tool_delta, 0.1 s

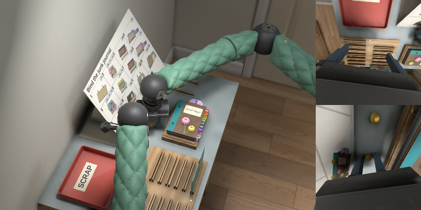R 22 1517 1136, 0 100 0, 100 0 5, 30. L -35 1360 888, 0 100 0, 48 0 88, 110. Base. Camera 1524, 2 78 63, 100 -3 0

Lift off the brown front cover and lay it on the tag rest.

R499500486501500500503 L500500500 B500500500
